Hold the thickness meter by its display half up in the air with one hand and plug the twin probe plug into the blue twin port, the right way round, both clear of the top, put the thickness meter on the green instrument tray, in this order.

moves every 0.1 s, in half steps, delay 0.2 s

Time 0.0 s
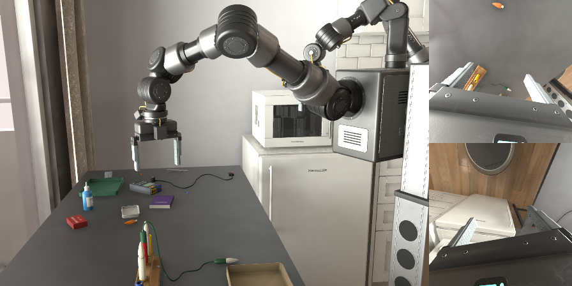C512 R599547646500600500412500452110e661448647 L462571528500600500588500547110e518479506

hold
R500496500 L500494500
R502482501e500482500 L500482500e500482500
R502466501e500464500 L500464500e500464500
R502450501e500452500 L502450501e500452500
R501444498e504452498 L503442499e503448502
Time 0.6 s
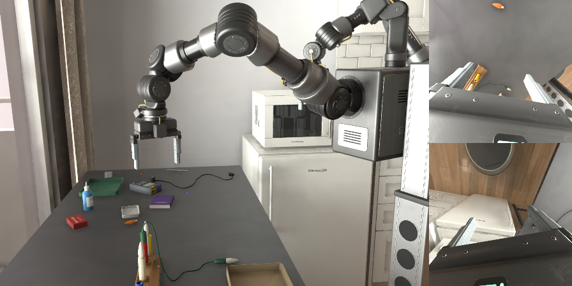C512 R599543646500600500412500452110e662445646 L461567528500600500588500547110e518476506

R500446500e504454498 L502446501e502452501
R500454500e501456498 L500454500e500456500
R500456500e500456500 L500458500e500458500
R500458500e500456500 L500458500e500456500
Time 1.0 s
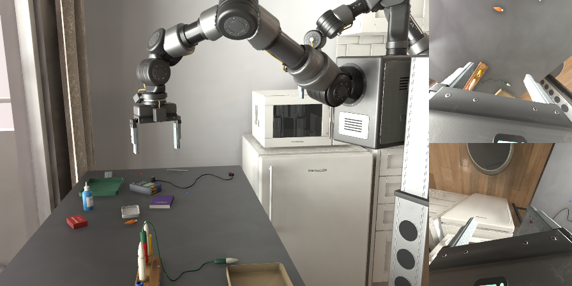C512 R599534646500600500412500452110e662438646 L462557528500600500588500547110e518468507

R500460500e499458502 L500460500e498458499
R502472501e492462505 L502472501e495466497
L500486500
hold
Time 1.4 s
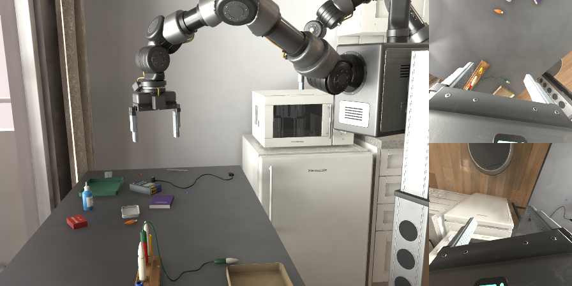C512 R599525646500600500412500452110e662427646 L462549528500600500588500547110e518458506

hold
hold
hold
R503498499
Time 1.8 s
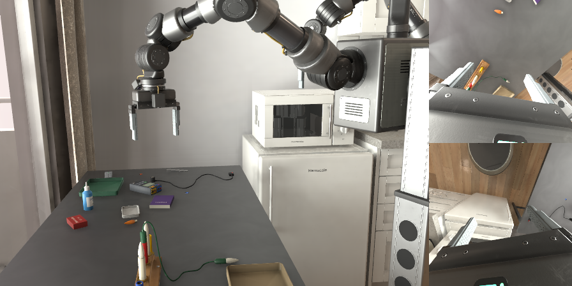C512 R599525646500600500412500452110e661426647 L461549528500600500588500547110e517457506

B500500502
B500500509
B500500519
L501500498 B500500528
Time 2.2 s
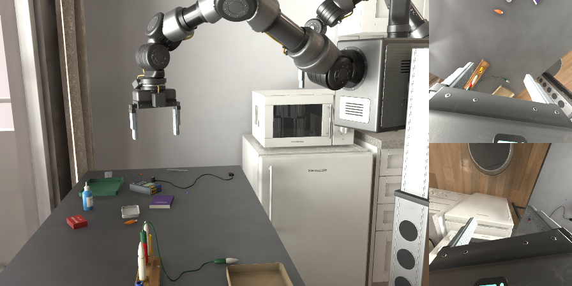C512 R598524645500600500412500452110e661426647 L462548526500600500588500548110e518457505

L502500497 B500500537
R499498497 L502500497 B500500546
L502500497 B500500554
B500500560
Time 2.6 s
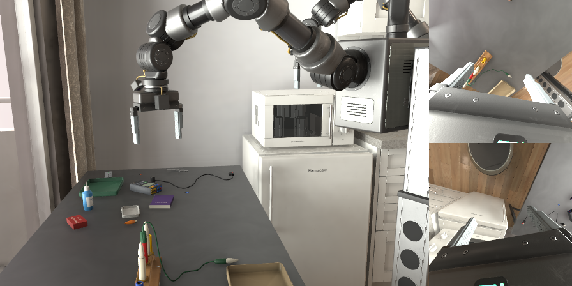C512 R591524639500600500418500443110e652426647 L467549507500600500582500557110e525457492

B500500567
R501500498 L501498498 B500500572
R501500498 L502498497 B500500577
B500500581
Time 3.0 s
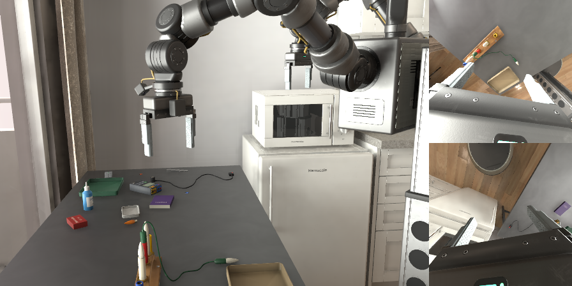C512 R578524626500600500430500429110e637426645 L481549473500600500570500571110e541457469

B500500584
B500500586
B500500586
B500500585
